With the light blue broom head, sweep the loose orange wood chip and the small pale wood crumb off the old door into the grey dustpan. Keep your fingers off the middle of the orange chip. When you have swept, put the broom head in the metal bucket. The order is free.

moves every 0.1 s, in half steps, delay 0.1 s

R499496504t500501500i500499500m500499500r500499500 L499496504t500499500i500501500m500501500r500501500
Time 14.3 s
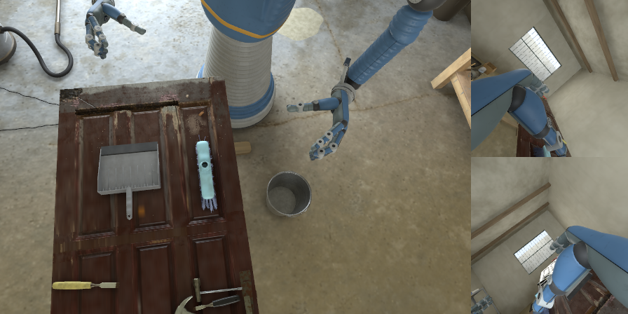C570 R405760462575508435441463428154t526483696i537667699m507668700r478668694e360686588 L575748367407505464465519592153t526517696i537333699m507332700r478331694e640655431

R498496500499500504500t500509502i500491501m500491500r500491500 L490498502497502495500t500491502i500509501m500509500r500509500
R497494492496498512500t500511502i500488501m500488500r500488500 L476498500493504491500t500489502i500512501m500512500r500512500
R495490481493496521500t500516501i500486501m500488500r500488500 L452500495488506482500t500484501i500514501m500512500r500512500
R494486471492494529500t500512500i500488500m500488500r500488500 L432502492483508475500i500512500m500512500r500512500
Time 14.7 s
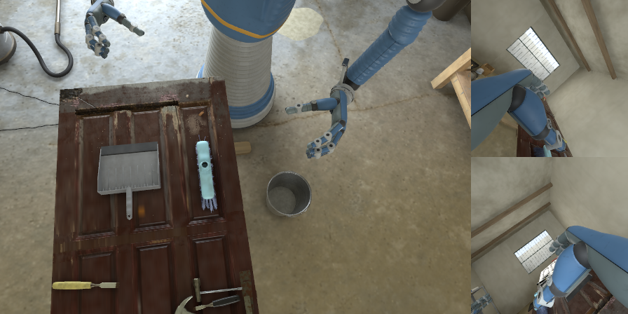C570 R405760461575510435443460428139t527492698i537656700m507658700r478658694e360686588 L573749366406507465468523592138t527508698i537344700m507342700r478342694e640655430

R493484465491492535500t500509500i500489500m500488500r500488500 L417504490478510468500t500491499i500511500m500512500r500512500
R492482460490492539500t500511500i500489500m500488500r500488500 L408506490477512466500t500489500i500511500m500512500r500512500
R492482460488492541500t500511500i500489500m500488500r500488500 L404506492477512464500t500488500i500512500m500512500r500512500
R492484460488494543500t500510500i500489500m500488500r500488500 L402506492477512462500t500488500i500511500m500512500r500512500
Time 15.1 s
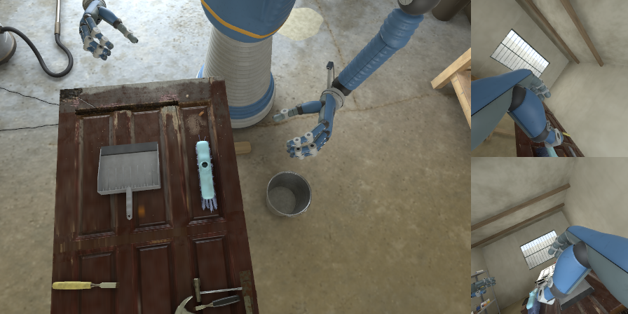C570 R404758455575521438455447428113t527505698i537643700m507645700r478645694e361683583 L560751364407518469477537590113t527495698i537357700m507355699r478355694e633655427

R494486461488494543500t500509500i500489500m500488500r500488500 L402508492475512462500t500490500i500511500m500512500r500512500
R494490461488494543500t500509500i500488500m500488500r500488500 L400508491475514462500t500490500i500512500m500512500r500512500
R494492461488494541500t500509500i500488500m500488500r500488500e518482446 L402512492475512464500t500490500i500512500m500512500r500512500
R494496461488494541500t500509500i500488500m500488500r500488500e518486446 L400514491477512464500t500491500i500512500m500512500r500512500
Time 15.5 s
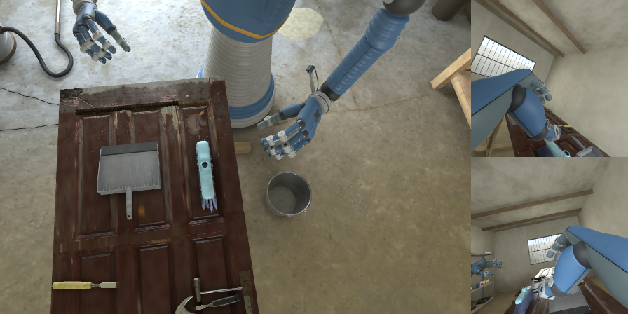C570 R402757446570538439478430432082t527519698i537626700m507628700r478628694e364678577 L540755362411537473497555583080t527480698i537374700m507372700r478372694e621652423

R496498459488494541500t500509500i500488500m500488500r500488500 L400518493477512464500t500491500i500512500m500512500r500512500
R496502461488492543500t500510500i500487500m500488500r500488500 L400520493475512462500t500491500i500513500m500512500r500512500
R496504461488494543500t500510500i500489500m500488500r500488500 L400522493475512462500t500490500i500513500m500512500r500512500
R496508461488494543500t500511500i500494500m500495500r500495500 L400522493475512462500t500490500i500506500m500506500r500505500
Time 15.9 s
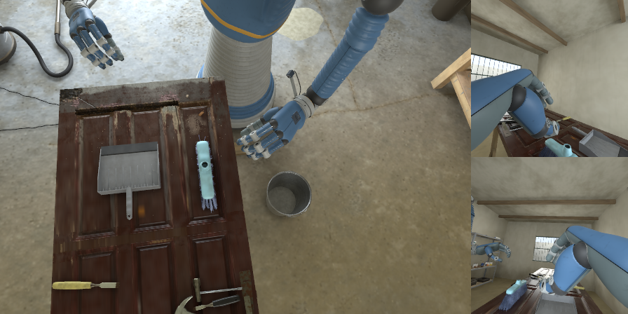C570 R401758438562550439501422437055t527530698i537610700m507612700r478612694e367675569 L523760359419552473517565574053t527468698i537390700m507388700r478387694e604649420

R496510461488494541500t500511500i500497500m500495500r500496500 L400526493475512464500t500490500i500504500m500505500r500505500
R498514461488492541500t500503499i500496499 L398528493475512464500t500501500i500502500m500501500r500504500
R496518461488492541500t501513497i500491498m500493499 L398532495475512462500t500493498i500507498m500505499
R498522461488494541500t500504499i500498499m500499499 L398532495475512464500t500496500i500501500m500502500
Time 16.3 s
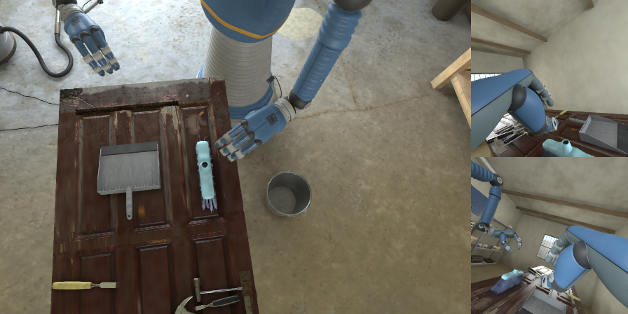C570 R400762431551560438525421444039t527540698i537604699m507606700r478607694e370673562 L505766357430565470538569561040t527461698i537396700m507394700r478395694e585646419

R497524463488494541500t501513498i500495499m500498499e524504447 L398534495475512464500
R497524463488494543500t499498501i500505501m500503500e524506447 L398538495473512464500t500498501
R498528461488494543500t500501500i500500501m500499500 L398540495473512464500t500493498i500504499m500503499
R498532461490494543500t499494502i500505501m500502501 L398544495473512464500t499498500i500499500m500501500
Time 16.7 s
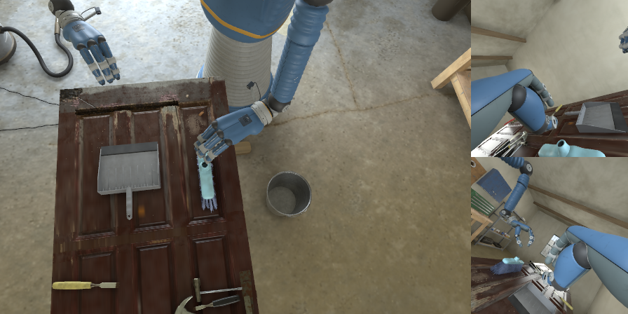C570 R398767423537567435547427451029t527549697i537602699m507604699r478606694e373672555 L487774355443574465558567547033t527455698i537397700m507396700r478396694e563646422

R498536461488492541500 L398544495475512464500m500499500
R497538463488492543500 L398548495475512464500m500498500
R499540464488492541500 L398550495473510464500t500501500m500499500
R499540465488494539500 L400554495473510464500
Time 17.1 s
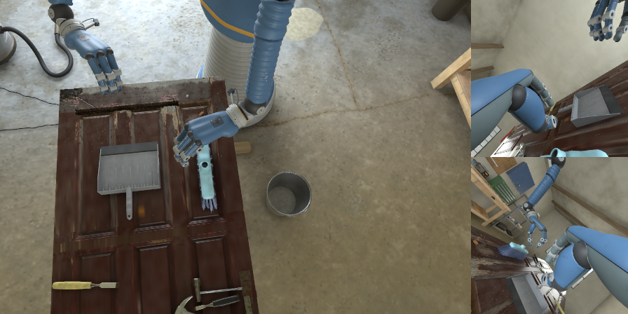C570 R397775415523570432568439460035t526544698i537605700m507605700r478606694e377673548 L470784353457580458575557532032t526454698i537396700m507396699r478396694e541650428

R500534472491496531500 L399554497473512464500
R499524480492498525500 L399556497473512464500
R502512488496498516500 L402556496473512466500
L408556496474510468500
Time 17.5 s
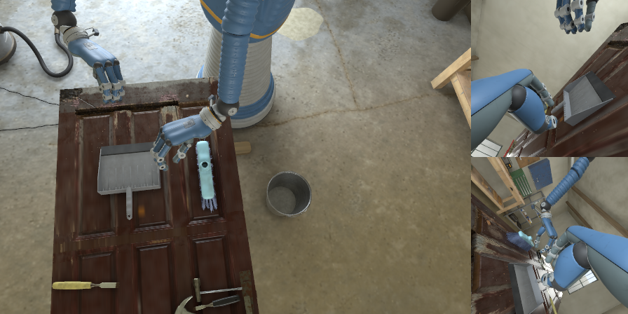C570 R396781409512569428580450465035t526544698i537605700m507605700r478606694e379675543 L452795351472581448589542518032t526454698i537396700m507396699r478396694e521657437

R502500502 L423548499477508474500
L441536499483506481500e459558514
L465518501488504488500e486540496
L486504500e500526488
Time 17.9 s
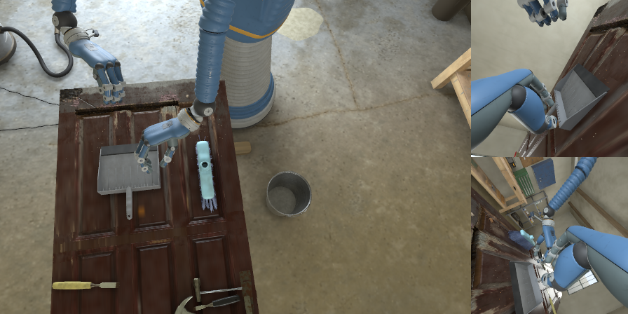C570 R396782409511569428581452466035t526544698i537605700m507605700r478606694e380676542 L439804350483578440596528509032t526454698i537396700m507396699r478396694e507667445

Le499522490
hold
hold
hold
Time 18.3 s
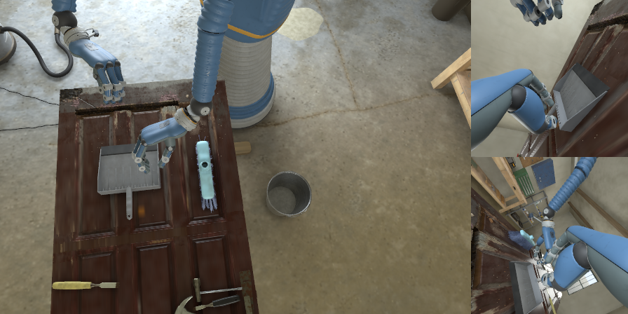C570 R396782409511569428580452466035t526544698i537605700m507605700r478606694e379676543 L438804350484577439596527508032t526454698i537396700m507396699r478396694e506668445

hold
hold
R506494503 L506494501
hold
hold
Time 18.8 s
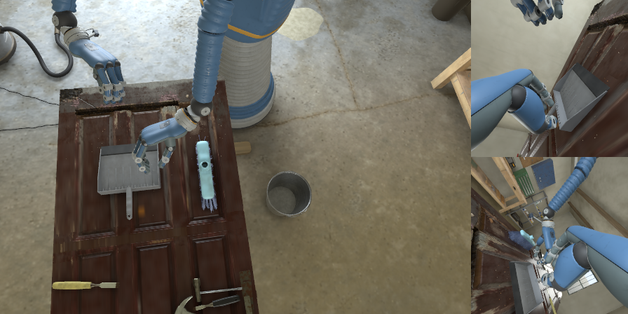C570 R396782409511569428580452466035t526544698i537605700m507605700r478606694e380676543 L438804349483577439596527508032t526454698i537396700m507396699r478396694e506668445

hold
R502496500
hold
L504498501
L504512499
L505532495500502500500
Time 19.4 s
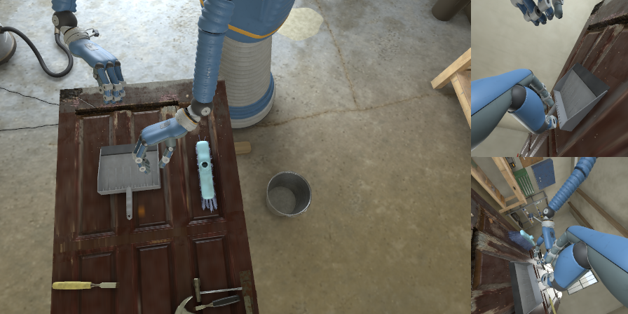C570 R396781409511569428580452466035t526544698i537605700m507605700r478606694e380675543 L438804349483577439596527508032t526454698i537396700m507396699r478396694e507668445

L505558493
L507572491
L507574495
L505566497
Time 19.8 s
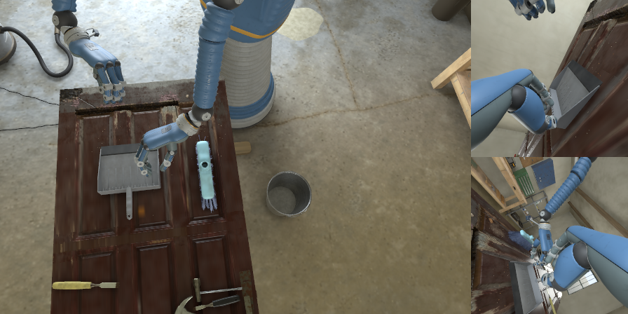C570 R396781409511569428580452465035t526544698i537605700m507605700r478606694e380675543 L439813348483578439596526507032t526454698i537396700m507396699r478396694e507676442

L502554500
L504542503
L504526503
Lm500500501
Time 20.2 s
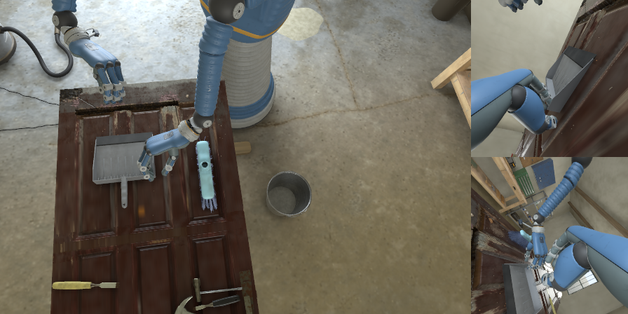C570 R396781409511569428580452465035t526544698i537605700m507605700r478606694e379675543 L439823347483577438596528507032t526454698i537396700m507396699r478396694e506686439

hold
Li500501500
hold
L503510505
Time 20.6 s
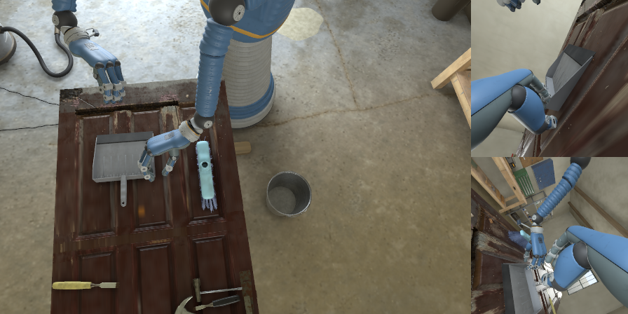C570 R396781409511569428580452466035t526544698i537605700m507605700r478606694e380676542 L439824347482577438596528507033t526454698i537395700m506395700r478396694e507687439

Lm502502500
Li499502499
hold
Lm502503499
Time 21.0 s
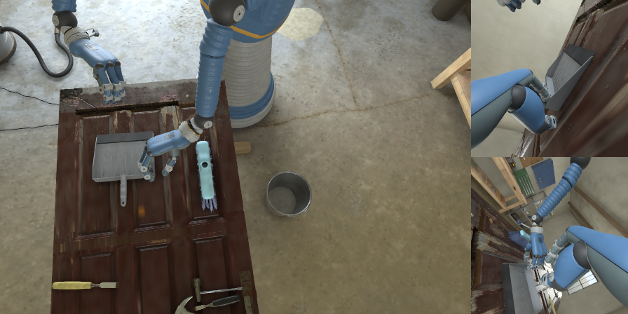C570 R396781409511569428580452466035t526544698i537605700m507605700r478606694e380676542 L439825347482577438596528507033t526454698i538396700m506395700r478396694e507687439

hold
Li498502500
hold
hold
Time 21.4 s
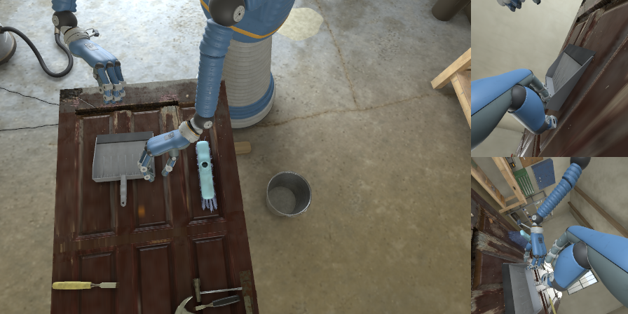C570 R396781409511569428580452465035t526544698i537605700m507605700r478606694e380676542 L439825347482577439596528507032t526454698i538396699m506395700r478396694e507687439

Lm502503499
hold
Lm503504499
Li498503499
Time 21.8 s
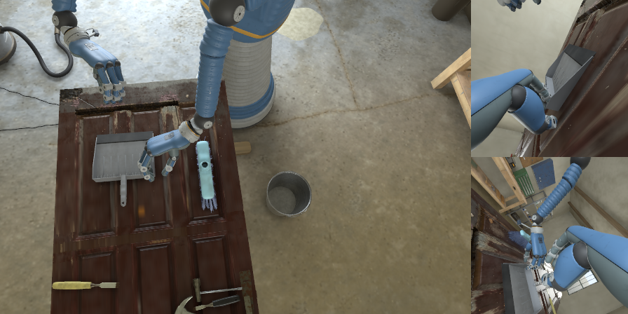C570 R396781409511569428580452465035t526544698i537605700m507605700r478606694e380676542 L439825347482577439596528507032t526454698i538396700m506395700r478396694e507687439

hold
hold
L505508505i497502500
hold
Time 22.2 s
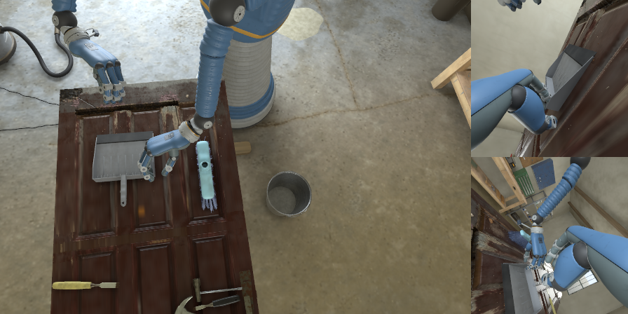C570 R396781409511569428580452465035t526544698i537605700m507605700r478606694e380676542 L439824347482577439596529507032t526454698i538396699m507396700r478396694e507687438

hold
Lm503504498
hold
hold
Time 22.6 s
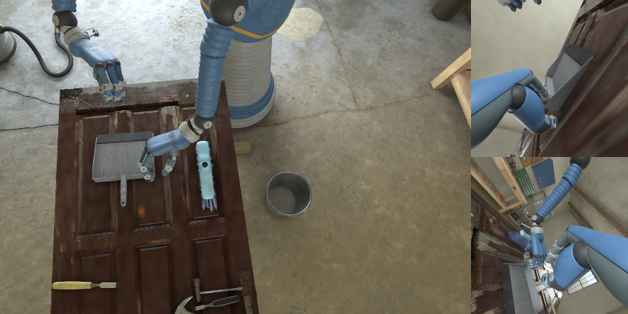C570 R396781409511569428580452466035t526544698i537605700m507605700r478606694e380676542 L439824347482577439596529507032t526454698i537396700m507395700r478396694e507687438

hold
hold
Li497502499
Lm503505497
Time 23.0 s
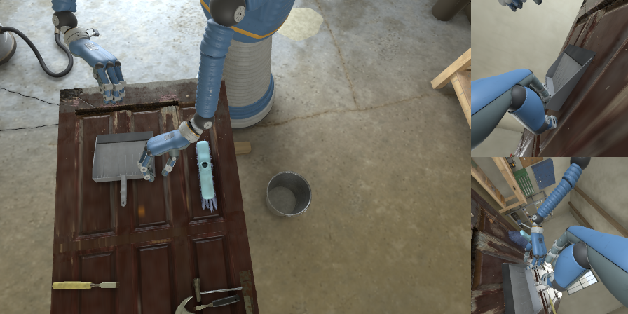C570 R396781409511569428580452466035t526544698i537605700m507605700r478606694e380676542 L439824347481577439596529507032t526454698i537396700m507395700r478396694e507687438

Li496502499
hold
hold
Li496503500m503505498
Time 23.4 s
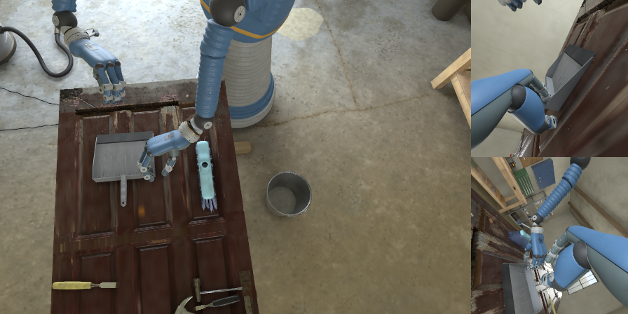C570 R396781409511569428580452466035t526544698i537605700m507605700r478606694e380675542 L439825347481577439596529507032t526454698i537396699m507396699r478396694e507687438

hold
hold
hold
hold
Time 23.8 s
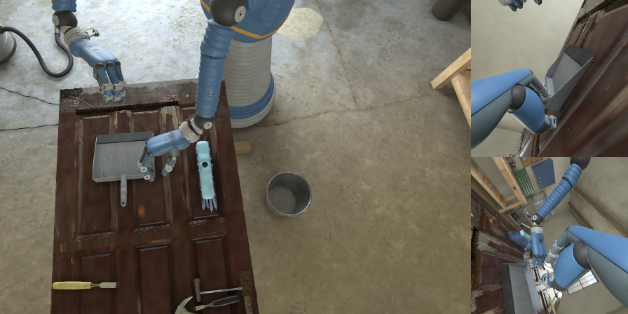C570 R396781409511569428580452466035t526544698i537605700m507605700r478606694e380675542 L439824347481578440596529507032t526454698i537396700m507396700r478396694e507687438

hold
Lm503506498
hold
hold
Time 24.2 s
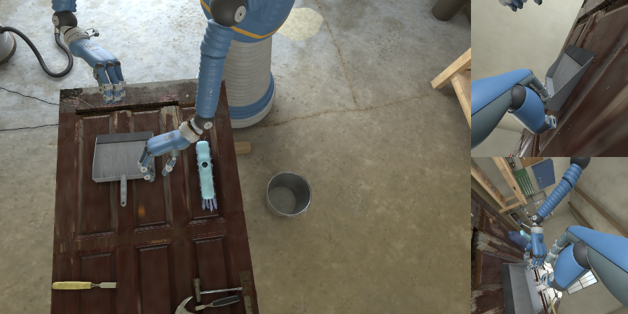C570 R396781409511569428580452466035t526544698i537605700m507605700r478606694e380676542 L439824347481578440596529507032t526454698i537396700m507396700r478396694e507687438

hold
L505488505
L505462505
L501426508496500497500i496501499m503505497
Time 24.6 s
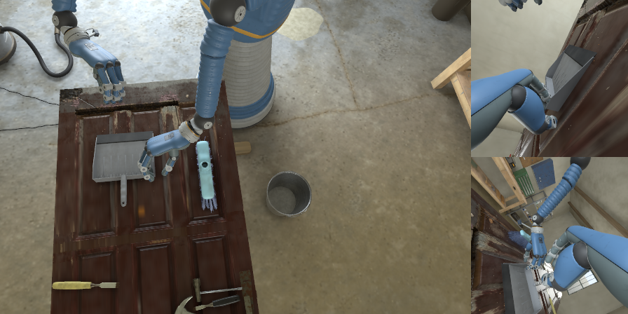C570 R396781409511569428580452465035t526544698i537605700m507605700r478606694e380676542 L439824347481578440596528507031t526454698i537397700m507396700r478396694e507687438

L494400515i497500500
R503494505 L479418547i499499500m500497501e494438525
L465456574498502498500i501498500m498495502e488464525
L465508574i502498500e489508508
